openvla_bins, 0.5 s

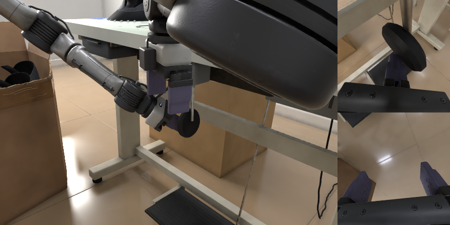R -4 -31 515, -2 91 41, 40 38 -83, 94. L 32 38 830, 82 49 29, -6 58 -81, 0. Camera 854, 2 -92 -39

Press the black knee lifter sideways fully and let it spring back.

128 128 128 128 128 128 255 81 119 140 128 127 129 109
